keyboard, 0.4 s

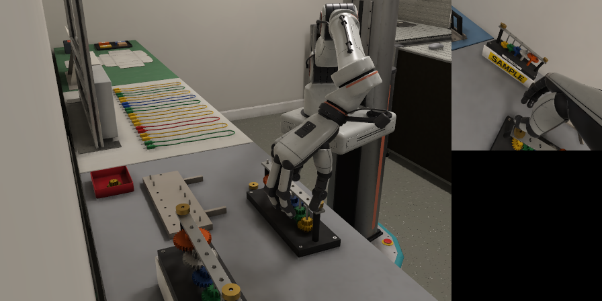R 146 521 886, 0 100 0, -94 0 -35, 36, tips 31 40 176, 34 97 178, 9 97 178, -14 57 94, -31 55 84. Base. Camera 1452, -1 40 92, 100 3 0

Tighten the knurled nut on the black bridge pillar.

> d14 w24 z2 thumb -4 -3 0 B 0 0 -0.1
